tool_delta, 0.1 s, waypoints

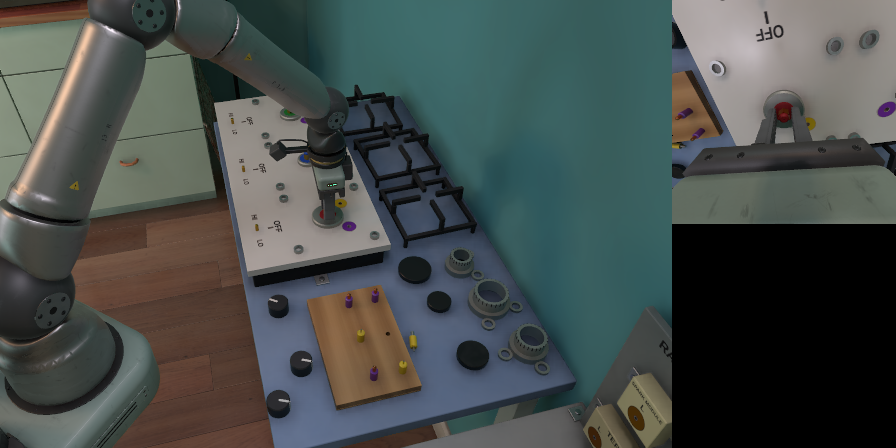R -18 770 845, 0 100 0, -17 0 99, 21. Base. Camera 854, 0 69 72, 100 0 0

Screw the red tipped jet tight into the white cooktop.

R500500500500500422500 B500500500
